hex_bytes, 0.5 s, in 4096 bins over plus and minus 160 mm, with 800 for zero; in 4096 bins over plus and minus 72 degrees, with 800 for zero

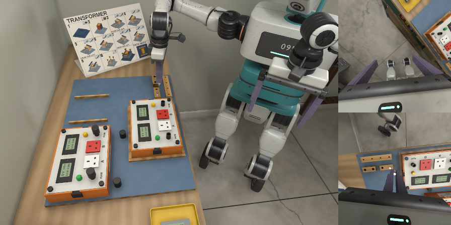R -20 623 809, 0 100 0, -11 0 -99, 8. L 327 477 464, 0 100 0, -90 0 45, 128. Base. Camera 771, 3 72 70, 100 -4 0

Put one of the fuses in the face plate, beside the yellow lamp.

93EBAD858800800800FF6800800800800800800000800800800
